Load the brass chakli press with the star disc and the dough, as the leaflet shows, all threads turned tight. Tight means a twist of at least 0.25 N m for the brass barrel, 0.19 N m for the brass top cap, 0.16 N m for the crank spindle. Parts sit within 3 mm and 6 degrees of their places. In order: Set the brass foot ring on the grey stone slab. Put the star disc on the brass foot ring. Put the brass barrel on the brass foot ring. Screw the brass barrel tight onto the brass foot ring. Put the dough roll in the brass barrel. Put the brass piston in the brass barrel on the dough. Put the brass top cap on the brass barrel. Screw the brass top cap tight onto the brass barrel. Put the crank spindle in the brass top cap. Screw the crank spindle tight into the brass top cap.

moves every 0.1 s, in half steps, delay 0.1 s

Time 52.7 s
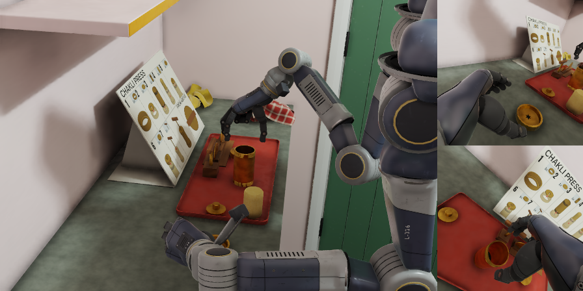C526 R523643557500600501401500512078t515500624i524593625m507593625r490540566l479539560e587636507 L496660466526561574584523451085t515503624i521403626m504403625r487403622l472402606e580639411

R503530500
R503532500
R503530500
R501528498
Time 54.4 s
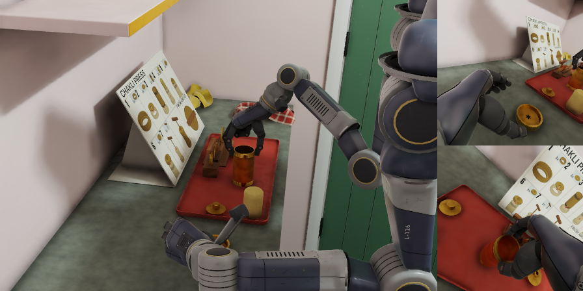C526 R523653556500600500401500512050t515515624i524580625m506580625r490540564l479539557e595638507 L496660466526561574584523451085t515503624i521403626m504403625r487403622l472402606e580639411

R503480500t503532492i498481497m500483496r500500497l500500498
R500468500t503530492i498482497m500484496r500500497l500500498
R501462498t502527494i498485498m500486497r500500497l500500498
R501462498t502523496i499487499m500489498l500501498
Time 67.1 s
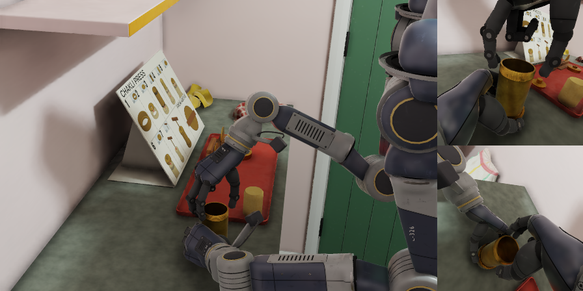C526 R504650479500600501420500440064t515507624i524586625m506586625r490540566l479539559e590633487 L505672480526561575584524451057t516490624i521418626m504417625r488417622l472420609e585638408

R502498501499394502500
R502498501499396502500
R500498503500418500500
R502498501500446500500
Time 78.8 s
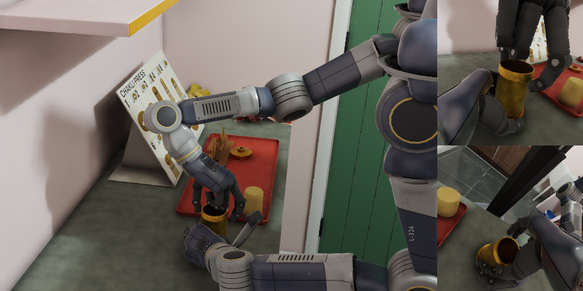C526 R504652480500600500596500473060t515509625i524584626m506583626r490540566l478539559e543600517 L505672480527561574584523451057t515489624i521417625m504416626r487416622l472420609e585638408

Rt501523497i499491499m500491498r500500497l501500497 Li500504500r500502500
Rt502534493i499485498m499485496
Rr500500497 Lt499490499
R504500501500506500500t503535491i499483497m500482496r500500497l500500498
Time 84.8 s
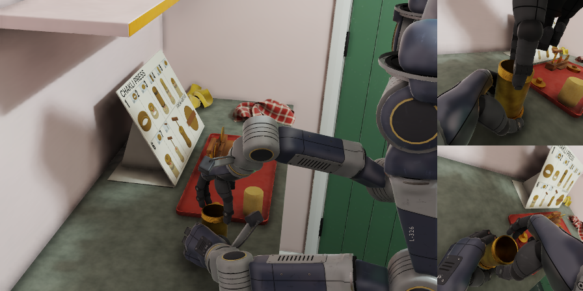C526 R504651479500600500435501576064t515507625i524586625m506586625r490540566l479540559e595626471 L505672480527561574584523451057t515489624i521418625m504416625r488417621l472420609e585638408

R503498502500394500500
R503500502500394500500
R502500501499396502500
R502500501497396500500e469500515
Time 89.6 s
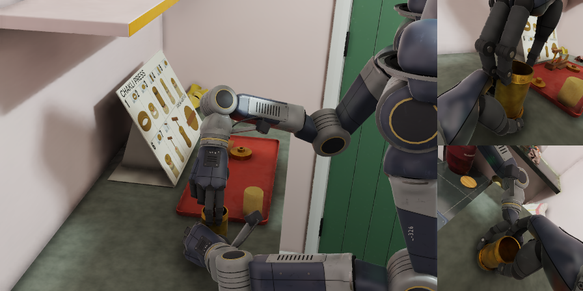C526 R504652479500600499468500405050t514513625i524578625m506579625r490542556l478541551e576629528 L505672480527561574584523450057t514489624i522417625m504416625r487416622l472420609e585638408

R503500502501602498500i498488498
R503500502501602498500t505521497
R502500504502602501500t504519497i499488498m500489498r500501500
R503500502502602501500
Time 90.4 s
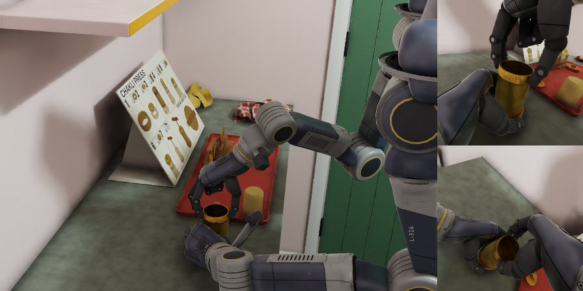C526 R504652479500600499401500516050t516514625i525578625m506579625r490543556l478541551e589636517 L505672480527561574584523450057t516489624i522418625m504416625r487417622l472420609e585638408

R503500502501604498500 L498500499t502465492i499516498m500510499r500505500
R504498501501602498500 Lt502463491i499517498m500511499r500505500l500502500
R504498501501590498500 Lr500506499
R503498502501566498500t502520497 Lt501464491i499514498
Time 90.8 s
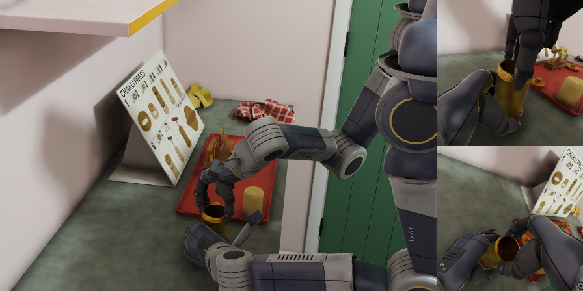C526 R504652479500600499439500579050t515513624i525577625m506578625r490543556l478541551e575631509 L505672481528561574583523450054t516488624i521421625m505417625r487417622l472421609e585638408

R503498502500544500500e485488459 Lt500467492i499512498
R504498505500536500500e509496440 Lt500471494i500509499m499509499r501505500
R504498505500538500500e521494421 Lt499474495i500507499
R504498505500542500500t505521497m500491498e518486414 Lt499476496i500506500m499508500r501504500
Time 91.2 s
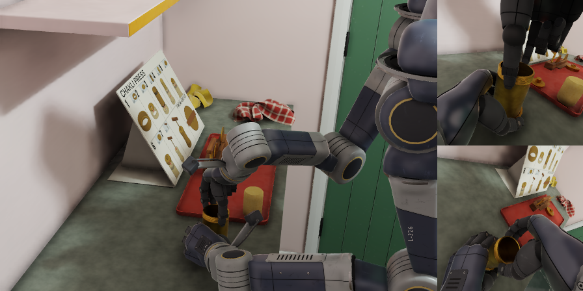C526 R504652479499600500469500595050t513513624i525577625m506578625r490543556l478541551e571628499 L505672480528562574583523450053t516488624i522422625m505417625r486417621l472421609e585638408

R502500504500544500500e510476416 Lt499478497i499505500m499507500
R502500504500550500500e501464414 Lt499479497
R502498504500558500500e492452417 Lt499478497i499507500m499508499r501504500
R505500504501562498500e481442424 Lt500474496i500509499m499509499r501505500
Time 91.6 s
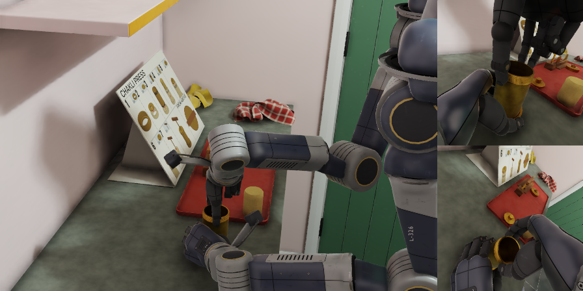C526 R503652479499600499503501600050t512513624i525577625m506578626r490543556l478541551e574623481 L505672480528561574583523450055t515488624i521421625m505416626r487417621l472421609e585638408

R505500504501560498500t508520497i497491499e476438438 Lt501471494i500511498m499510498
R503500502500538500500 Lt501469493i500512498m499511498
Lt501470494i499510499
R504500505500504500500
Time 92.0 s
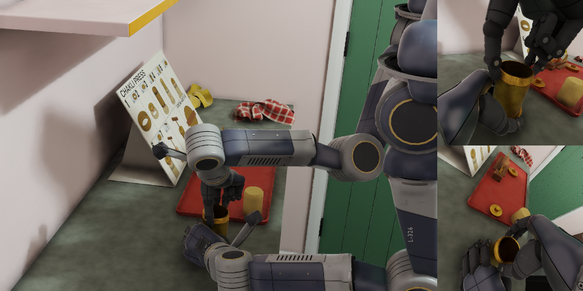C526 R504652479500600500535500594050t513512624i525577625m506578626r490543556l478541551e570613468 L505672480528561574583523450053t515488624i522422625m505416625r487417622l472421609e585638408

hold
R501500506500504500500t506522497 Lt501473495i499508499m499509499
R501500506500510500500e493484492 Lt501474495
R502500504500518500500e489476485
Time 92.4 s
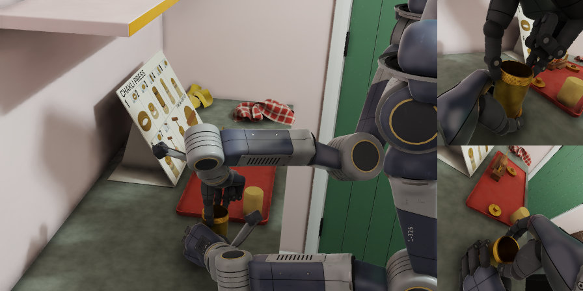C526 R504652479500600500537500593050t514512624i524577625m506577625r490543556l478541551e570612468 L505672480528561574583523450053t515488624i521422625m505417625r487417622l472421609e585638408

R502500504500524500500 Li500508500
R501500506500524500500e483474490 Lr502505500
R501500506500516500500t509522497
hold
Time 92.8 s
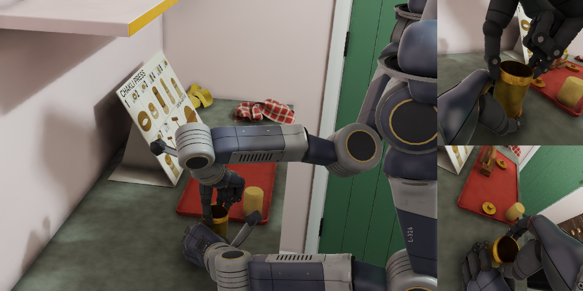C526 R504652479500600500550500586050t511512624i524577625m506577625r490543556l478541551e567607465 L505672480528561574583523450054t515488624i521421625m505416626r487416622l472421609e585638408

R501498506499504502500t512521497
hold
hold
Rt509517498i498492499m500494498
Rt503506500i499497500m500498500
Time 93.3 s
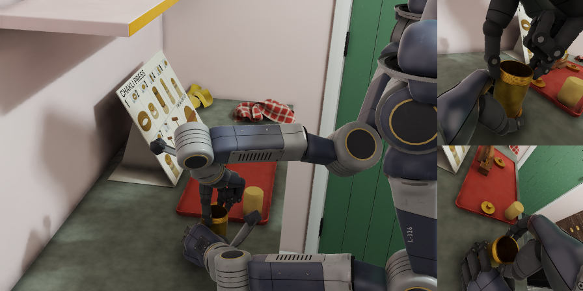C526 R504652479500600500551500586050t512512624i524577625m506576625r490543556l478541551e567606465 L505672480528561574583522450054t515488624i521421625m505416626r488416622l472421609e584638408

Rt500499500i500501500m500501500
Rt500498500i500502500m500503500
R501500506t501498500i500503500m500504500
Rt501497500i500504500m500505500
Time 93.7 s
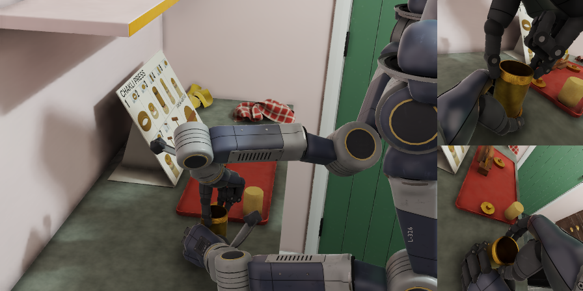C526 R504652479500600500552500585056t511508624i524579625m506579625r490543556l478541551e567606465 L504672480527561574584523450054t517488624i521421625m505417626r488417622l472421609e585638408

Rt503496500i500507500m500507500r500500503l500499501
Rt504497500i500506500m500506500r500498506l501498505 Lt498474495m498509499
Rt504498500r500499504l500499504
Rt504498500r500498506l500499503
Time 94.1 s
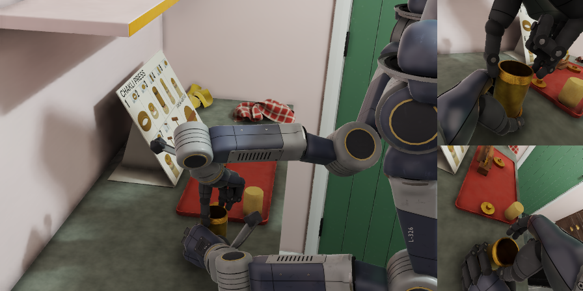C526 R504652479500600500552500585065t513506624i524585626m506586625r490542560l478540554e567606465 L504672480527561575584523451054t516488624i521421625m504417626r488417622l472421609e585638408

R502496501t504499500l500500502
R502484501t505499500e499486492
R503470502r500500502l501500502e501478481 Lt498479497i501507500m500507500r500504500
R505462504500488500500t501501500e511486478 Lt499492499i500502500m500503500r500501500
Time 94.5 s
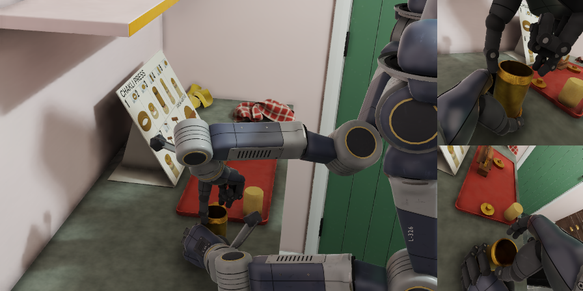C526 R504650479500600500552500585066t517505624i524586626m506586625r490540565l478540556e567605464 L504672480527561575584523451054t516488624i521421625m503417625r488417622l472421609e585638408

R509462512500474500500t498502500l500500502e524502481 Lt500501500i500499500m500499500r500499500l500499500
R518466526500454500500l500500502e547530490 Lt500502500i500498500m500498500r500498500l500498500
R530472544500436500500t498502500e570560507 Lt500503500i500497500m500497500r500497500l500496500
R541482560502424501500e583580526 Lt500503500i500496500m500496500r500496500l500495500
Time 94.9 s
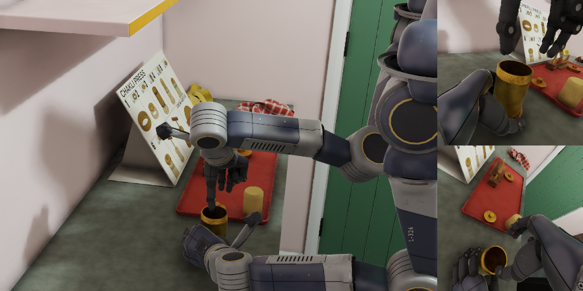C526 R506643483500600499529501596065t516506624i524586626m506586625r490541566l478539559e573607460 L504673480527561575584523451059t517491624i520419625m504414626r488415622l472420609e585638408

R546492569502418501500 Lt499511500i500488500m500490500r500490500l500486498
R548500573500416500500 Lt499508500i501487500m500494500r500493500
R549504576500416500500 Lt499505500i501489500r500496500l500493499
R547512574500414500500 Li501497500
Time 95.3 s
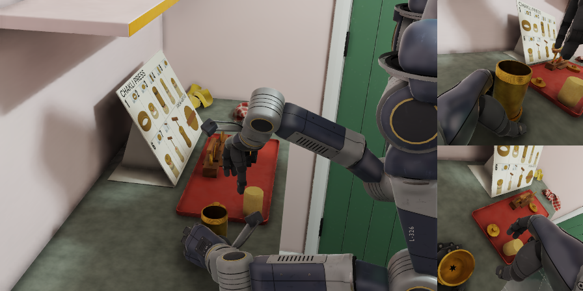C526 R516642498500600499468501595064t515507624i524586626m506586625r490541566l478539559e592625470 L505672480527561574584523451078t516499624i521406625m504407626r488407622l472406607e585638408

R545520573503416500500 Li500502500m500501499
R540524564502422501500 Li500504500l501500500
R534526552500430500500 Ll500499500
R524530535500444500500 Lt500499500
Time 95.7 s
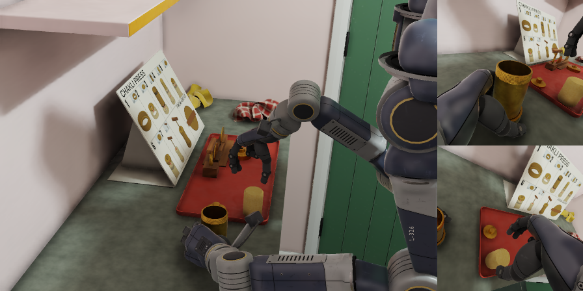C526 R525647514500600500416500554064t515507624i524586626m506586625r490541566l478539559e613639507 L505672480527561574584523451077t515500624i521407625m504408625r488407622l473406607e585638408

R514530518500460500500
R508520506498478499500
R504508501
hold
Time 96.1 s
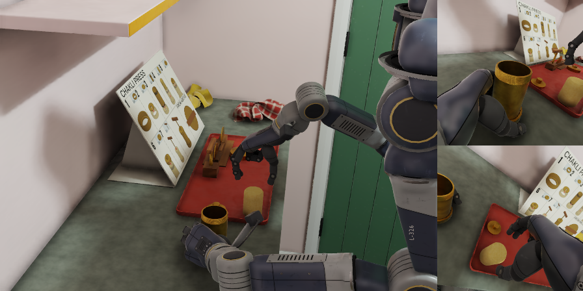C526 R527651516500600500407500536064t515507624i524586626m506586625r490541566l478539559e619638522 L505672480527561574584523451076t515499624i521407625m504408625r488407622l473407608e585638408

hold
hold
hold
R503500500
hold
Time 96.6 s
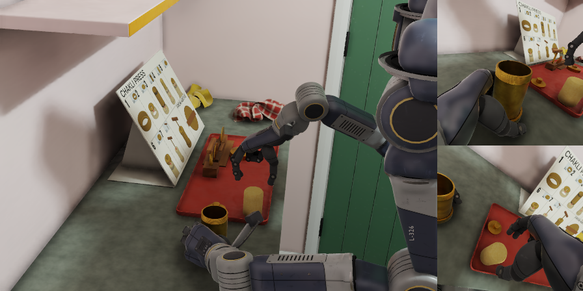C526 R527651516500600500407500537064t515507624i524586626m506586625r490541566l478539559e619638522 L505672480527561574584523451076t515499624i521407625m504408625r488407622l473407608e585638408

R503500500
hold
hold
R500514497
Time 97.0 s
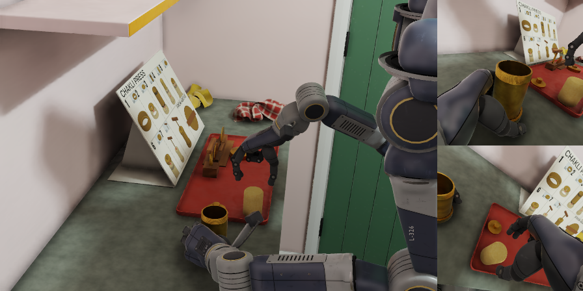C526 R527652516500600500407500537064t515507624i524586626m506586625r490541566l478539559e619638523 L505672480527561574584523451076t515499624i521407625m504408625r488407622l473407608e585638408

R498528496502500501500
R500532497
R503532500
R503528500
